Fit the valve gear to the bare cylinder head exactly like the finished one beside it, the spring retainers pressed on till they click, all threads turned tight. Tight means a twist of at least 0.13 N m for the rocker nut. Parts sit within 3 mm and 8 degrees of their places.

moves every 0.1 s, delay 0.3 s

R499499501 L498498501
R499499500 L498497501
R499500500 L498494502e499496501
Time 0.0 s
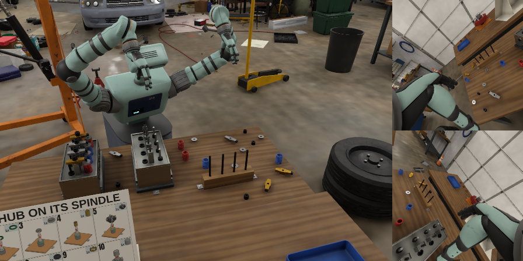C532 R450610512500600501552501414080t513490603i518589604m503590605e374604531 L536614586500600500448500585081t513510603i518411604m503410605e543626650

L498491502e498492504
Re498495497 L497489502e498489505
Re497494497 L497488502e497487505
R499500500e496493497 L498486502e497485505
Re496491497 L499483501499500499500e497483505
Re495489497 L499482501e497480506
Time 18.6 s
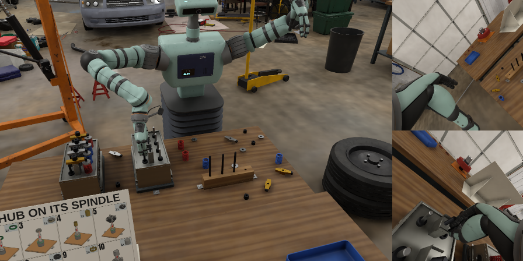C532 R449668481500600500499500400000t513533604i520547605m505543604e393602549 L597573548500600500475500597081t513510603i518411604m503410605e618577621

Ri500501500
hold
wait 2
R499489501
R500479501
R502471501
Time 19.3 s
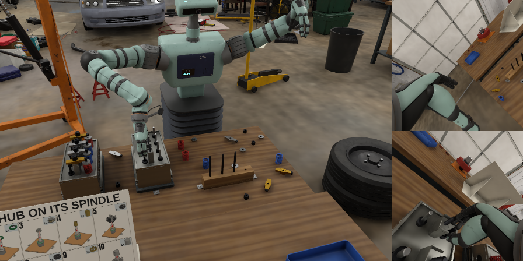C532 R449668481500600500499500400018t513524605i520555605m505555605e393602549 L597573548500600500475500597081t513510603i518411604m503410605e618577621

R507468501500499500500
R518476501500497500500
R531488500500496500500
R542498498500495500500
R548503498500494500500
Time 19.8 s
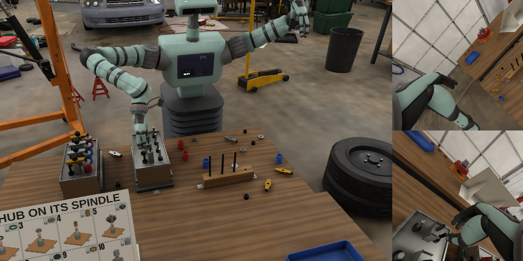C532 R450657481500600500499500400018t513524605i520555605m505555605e393598550 L597573548500600500475500597081t513510603i518411604m503410605e618577621

R550506499500494500500
R550507499500494499500
R550507499499494499500
R549507499499494500500
R548507499500494500500
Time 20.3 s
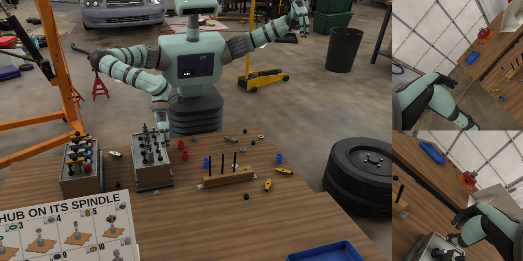C532 R473657479499600500509501400018t513524605i520555605m505555605e407598540 L597574548500600500475500597081t513510603i518411604m503410605e618577621

R546507499500494499500
R540505499499495499500
R531504500499496499500
R521502500
R513501500499498500500
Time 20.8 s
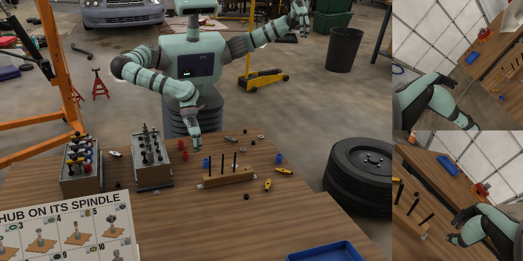C532 R501662478500600501521501402018t513524605i520555605m505555605e429603532 L598574548500600500475500597081t513510603i518411604m503410605e618577621

hold
R500499501500500499500
hold
hold
R499498501
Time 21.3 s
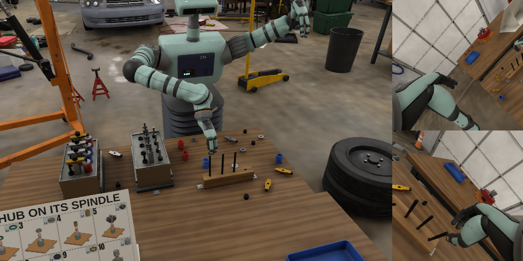C532 R512663477499600500525500403018t513524605i520555605m505555605e438605531 L598574548500600500475500597081t513510603i518411604m503410605e618577621

hold
hold
R498498501
hold
hold
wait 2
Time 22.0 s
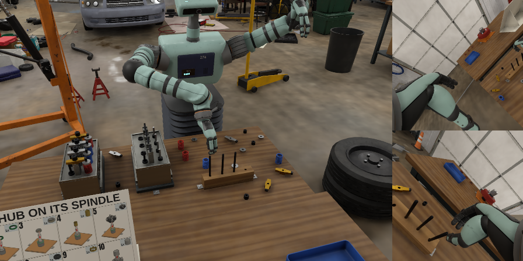C532 R512663477500600500525500403018t513524605i520555605m505555605e438605531 L598574548500600500475500597081t513510603i518411604m503410605e618577621

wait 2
R499504500
R499510500
R499514501
R499515501t500504500i500497500m500498501
R499511500t500507500i500495500m500496501
R498506501i500495500m500495500
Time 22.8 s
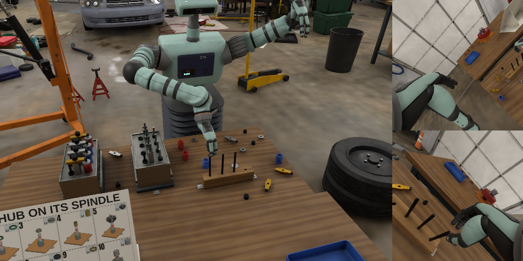C532 R512667477500600500525500403018t513524605i520555605m505555605e438607530 L598574548500600500475500597081t513510603i518411604m503410605e618577621

R498503502t500506500i500494500m500494500
R499501501t500506500i500494500m500494500
Rt500506500i499494500m500494500
Ri499494499m500494499
Rt500504498i499498499m500498499
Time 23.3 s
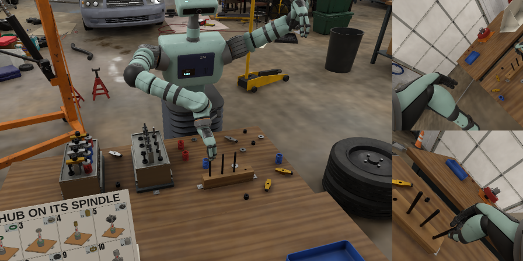C532 R512672477500600500525500403005t513531605i521548606m505550606e439610530 L598574548500600500475500597081t513510603i518411604m503410605e618577621

Rt501508497i499498499m500497498
R499497501
R499489501t500509497i499496499m500496498
R499479501t500508498
R498468502
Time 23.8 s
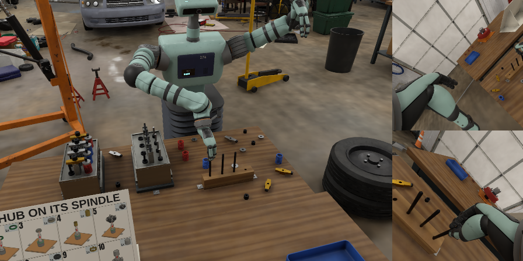C532 R512672477500600500525500403000t513534605i520545606m506547606e439610530 L598574548500600500475500597081t513510603i518411604m503410605e618577621

R496460502
R489463504500501500500
R479469506500502500500
R468472508500504500500
R460472510500505500500
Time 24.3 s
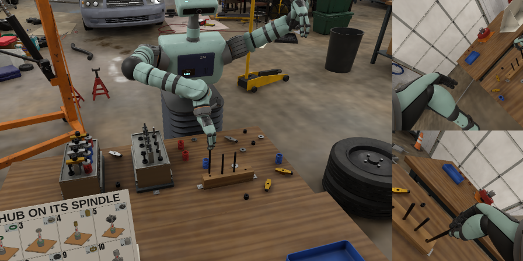C532 R511657477500600500525500403000t513534605i520545606m506547606e438603531 L598574548500600500475500597081t513510603i518411604m503410605e618577621

R456473511500505500500
R455473512501505500500
R456473512501505501500
R456473512501505501500
R456473512501505500500
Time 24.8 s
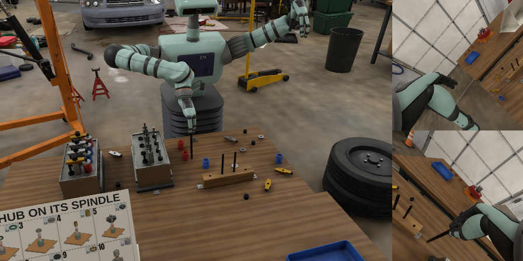C532 R492643482501600499517499401000t513534605i520545606m506547606e421592536 L597574548500600500475500597081t513510603i518411604m503410605e618577621

R456473512500505500500
R455475512500505501500
R455477512501505501500
R456485511501505501500
R458493511500505500500
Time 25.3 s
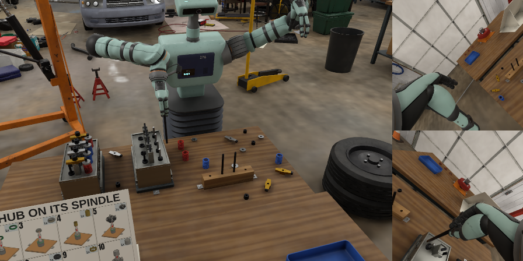C532 R468628489501600499508499400000t513534605i520545606m506547606e402586548 L597574548500600500475500597081t513510603i518411604m503410605e618577621

R468504509500504500500
R478512506
R489513503
R497510502
R500505501
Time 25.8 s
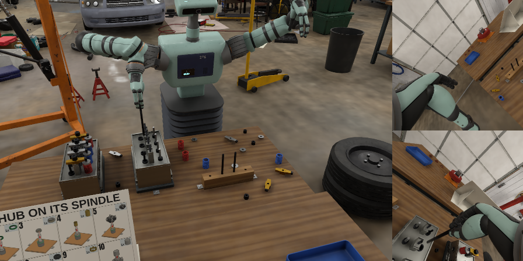C532 R447626494501600500500500400000t513534605i520545606m506547606e387586561 L597573548500600500475500597081t513510603i518411604m503410605e618577621

R500501501500501500500
hold
hold
hold
hold
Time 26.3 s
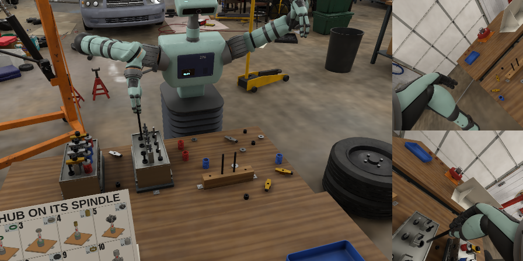C532 R445630494500600500499500400000t513534605i520545606m506547606e385588563 L597574548500600500475500597081t513510603i518411604m503410605e618577621

R500498501
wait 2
R500498500
R500498499
hold
R500499500
R500499500
hold
R500498501
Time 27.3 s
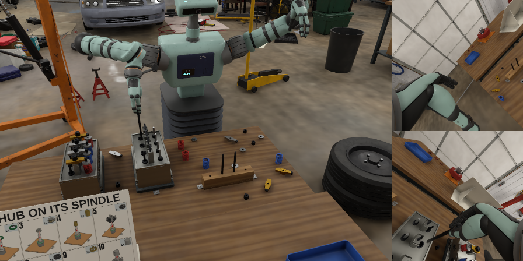C532 R446630494500600500499500400000t513534605i520545606m506547606e385588562 L597573548500600500475500597081t513510603i518411604m503410605e618577621

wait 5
R500499502
hold
hold
R500498501
R500504501
R500515501
R500522501
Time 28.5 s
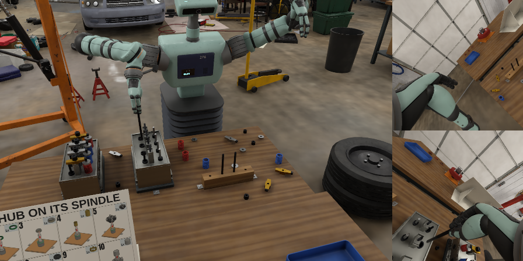C532 R446630494500600500499500400000t513534605i520545606m506547606e385588562 L597573548500600500475500597081t513510603i518411604m503410605e618577621

R500522501
R500521501
R499519501
R500520502
R500524503
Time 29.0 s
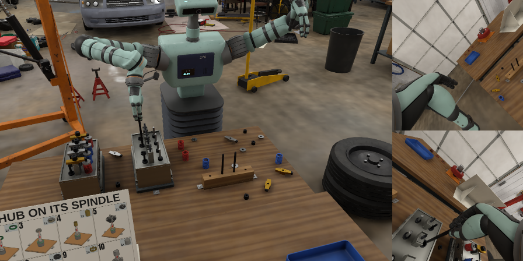C532 R446639493500600500499500400000t513534605i520545606m506547606e385590561 L597573548500600500475500597081t513510603i518411604m503410605e618577621

R499528502
R499532501
R500531501
R500527502
R500522502
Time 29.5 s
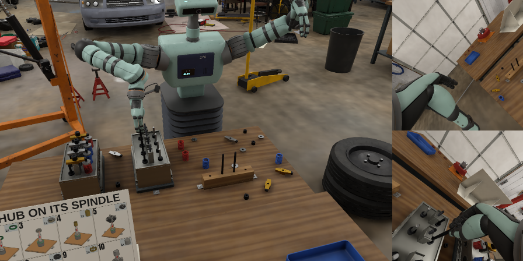C532 R446653494500600500499500400000t513534605i520545606m506547606e385594559 L597573548500600500475500597081t513510603i518411604m503410605e618577621

R499515501
R499509501e502501497
R500504501
R500501501
hold
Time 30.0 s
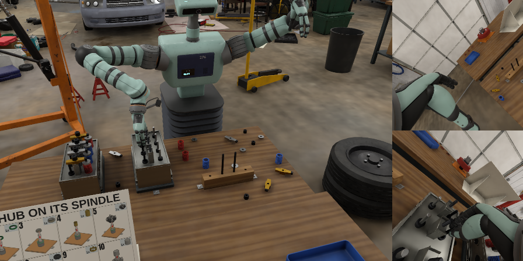C532 R446667494500600500499500400000t513534605i520545606m506547606e386599556 L597573548500600500475500597081t513510603i518411604m503410605e618577621

hold
hold
Rt499504498i500498499m500498499
Rt500499500i500499500m500499500
Ri500501500m500501500
Rt500499500i499502500m500502500
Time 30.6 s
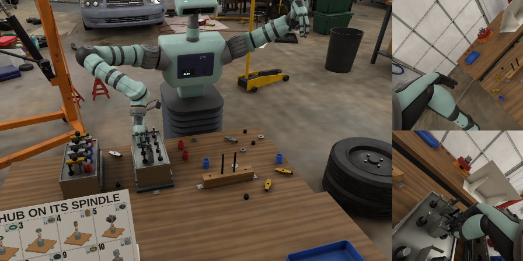C532 R446669494500600500499500400000t513534605i520545606m506547606e386599556 L597573548500600500475500597081t513510603i518411604m503410605e618577621

Rt500498500i500503500m500503500
Rt500497500i500504500m500503500
Rt500492499i500508499m500508499
Rt500492499
Rm500504500
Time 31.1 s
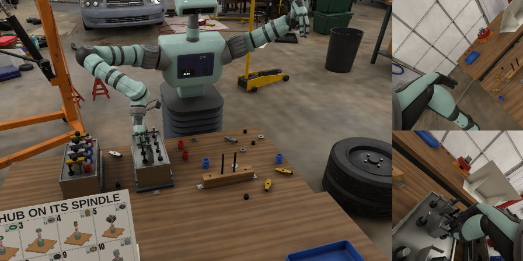C532 R446669494500600500499500400003t513532605i520547606m506549606e386599556 L597573548500600500475500597081t513510603i518411604m503410605e618577621

Rt500497500i500502500
Rm499499500
hold
Rt500501500
hold
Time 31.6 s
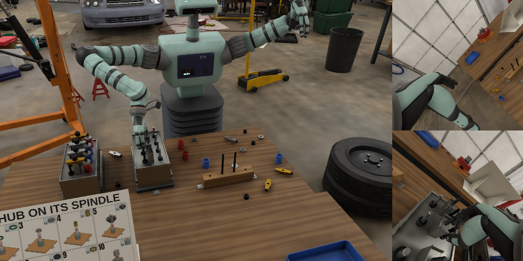C532 R446669494500600500499500400019t513523605i520555605m506555605e386599556 L597573548500600500475500597081t513510603i518411604m503410605e618577621

hold
R500488501
R500477501
R503470501500499500500
R507468500
R519477498500497500500
R533488495500493500500
R543496493500491500500
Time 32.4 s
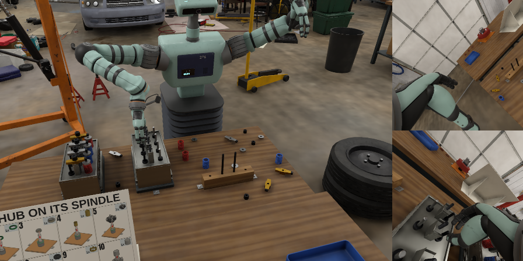C532 R446661494500600500500500400018t513524605i520555605m505555605e385596557 L597573548500600500475500597081t513510603i518411604m503410605e618577621

R550501493500490500500
R553504493500490500500
R553505493499490500500
R552506493499490499500e542505476
R552506492500490499500
